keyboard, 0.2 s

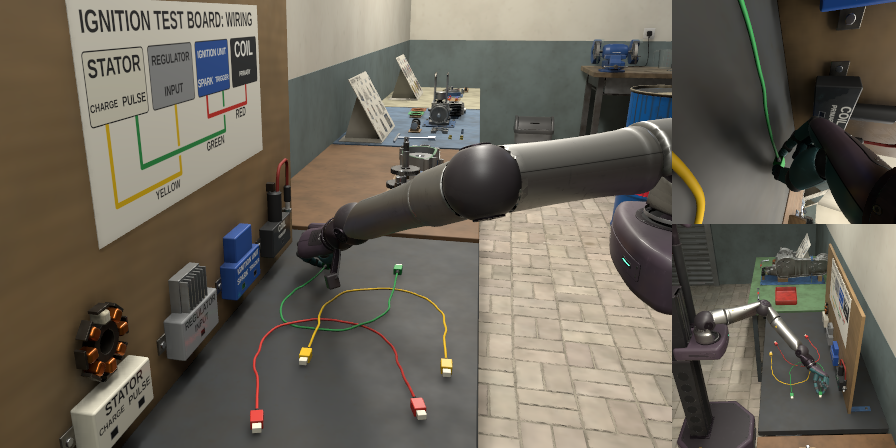R -25 502 1207, 26 67 70, -94 0 35, 5, tips 15 32 124, 16 60 125, 6 44 74, -10 40 66, -21 39 59. Base. Camera 515, 0 32 95, 100 0 0

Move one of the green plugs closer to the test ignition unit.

> x5 thumb 1 8 -3 index 1 -7 -3 middle 0 0 -1 ring 0 0 -1 little 0 0 -1
